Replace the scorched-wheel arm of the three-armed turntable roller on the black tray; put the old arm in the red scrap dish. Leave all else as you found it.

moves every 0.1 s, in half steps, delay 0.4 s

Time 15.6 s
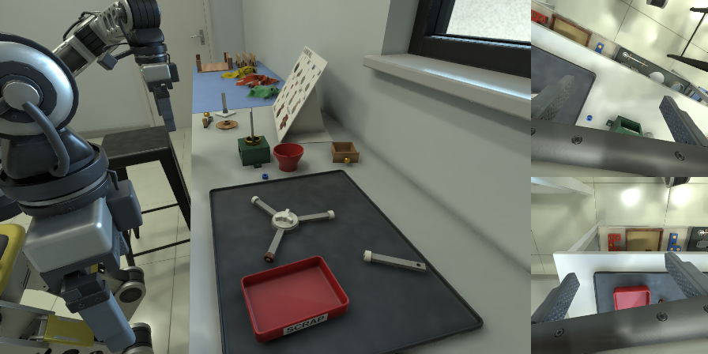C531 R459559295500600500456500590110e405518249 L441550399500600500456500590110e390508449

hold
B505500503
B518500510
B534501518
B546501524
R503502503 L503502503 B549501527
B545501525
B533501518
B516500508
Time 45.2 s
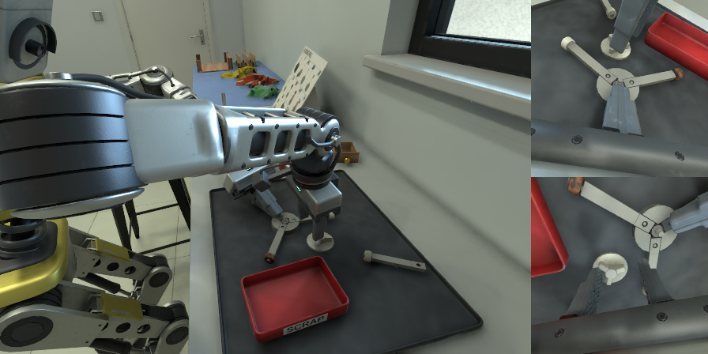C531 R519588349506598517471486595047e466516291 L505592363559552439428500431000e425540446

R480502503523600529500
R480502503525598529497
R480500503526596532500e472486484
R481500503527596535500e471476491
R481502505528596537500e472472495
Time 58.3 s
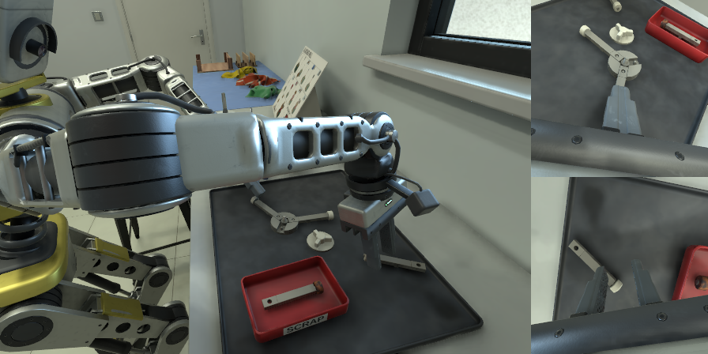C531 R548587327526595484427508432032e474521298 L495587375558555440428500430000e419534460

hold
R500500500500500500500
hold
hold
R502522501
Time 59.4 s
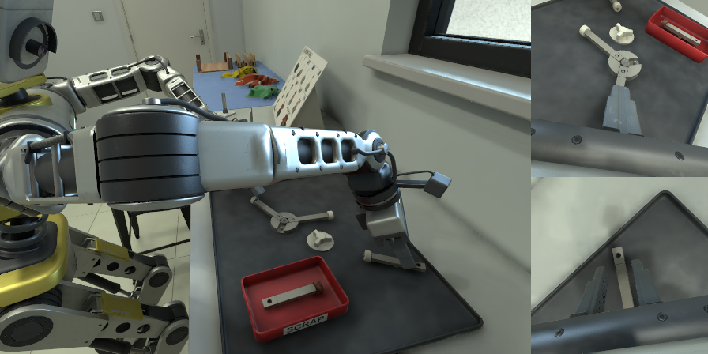C531 R560592331548586485470500405032e476523301 L495587375558555440428500430000e418534460

R498498499502500501468
hold
R500500500500500500500
hold
hold
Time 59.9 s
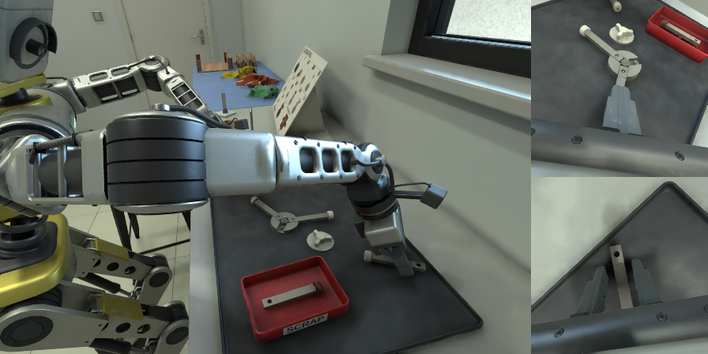C531 R560595331548586485470500405030e477524302 L495587375558555440428500430000e418534460

hold
R497466501
R492434503504506500500
R480444507527536498500
R470478510549570496500
R462498513559588498500
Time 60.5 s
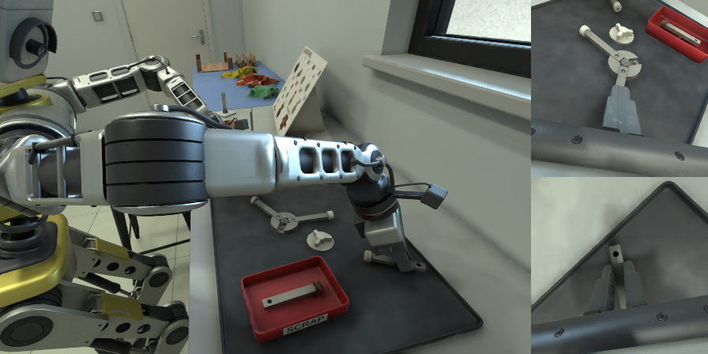C531 R560595331548587485469500405013e477524302 L495587375558555440428500430000e418534460

R459502516561592499500
R456502517559594502500
R457502515559594504500
R456502517558594506500
R456502517556594510500e483522467
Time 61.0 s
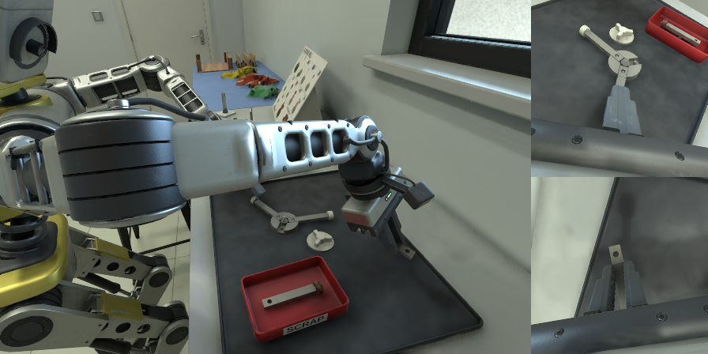C531 R553586333544589493428531438013e472521296 L495587375558555440428500430000e419534460

R457502515555596514500
R457502515554596515500
R456500517553596519500
R457502515552596521500
R457502515550596525500
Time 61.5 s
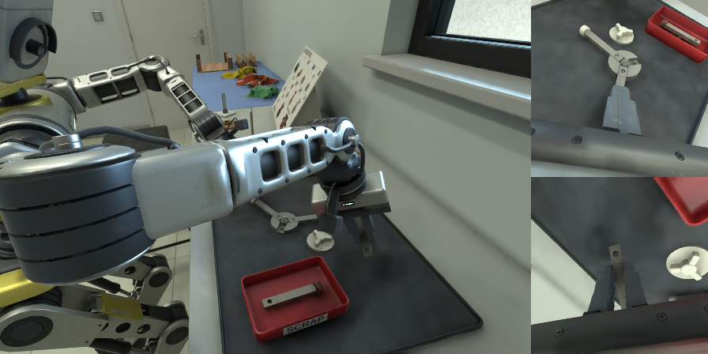C531 R541586338538592506412535533013e468525287 L495587375558555440428500430000e418534460

R456502517550596527500
R456500517546596530500
R457500515545596533500
R457500515544594535500
R457500515543594537500
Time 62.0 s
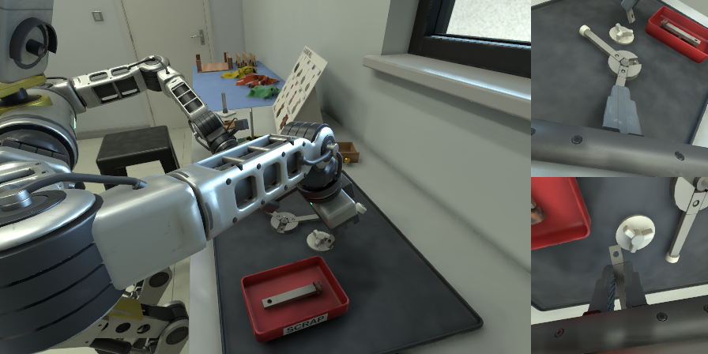C531 R530586342532593519473489596013e463530280 L495587375558555440428500430000e418534460

R456500517542594541500
R456500517540594544500
R457500515538594545500
R457500515537594547500
R460502514535592551500
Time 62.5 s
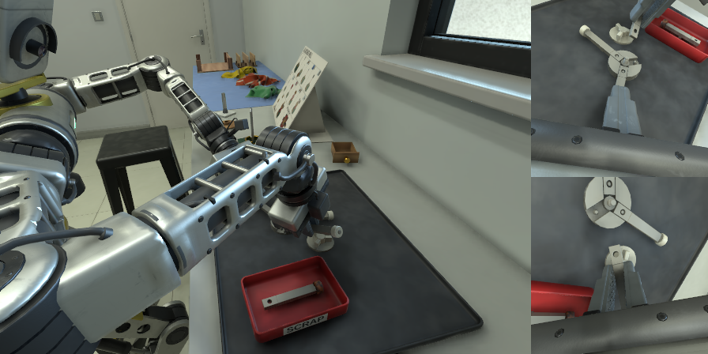C531 R518586346525591532561459567013e458538274 L495587375558555440428500430000e418534460

R462506513534584550500e482530491
R475522509521554534500e484520491
R487536506509522515500
R497526503503506503500
hold
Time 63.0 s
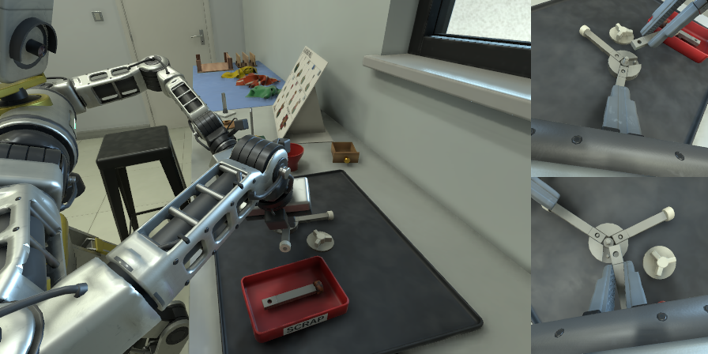C531 R507586350519587545598488483013e453549270 L495587375558555440428500430000e418534460

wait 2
R501502498
R499506497
R498512499
R500516500
R500518500
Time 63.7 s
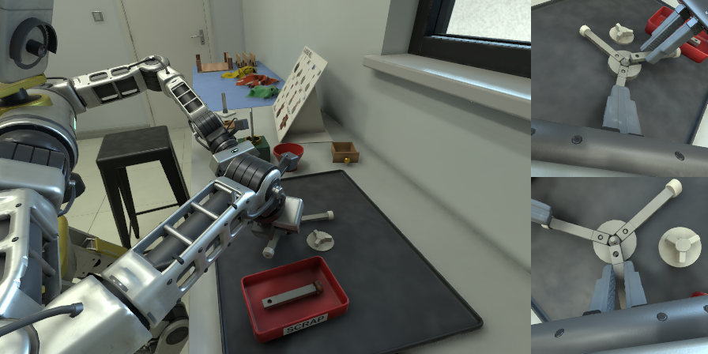C531 R504592351517586548594500465013e450553269 L495587375558555440428500430000e418534460

R500524500
R500530500
R499530497
R499534497
R499540497
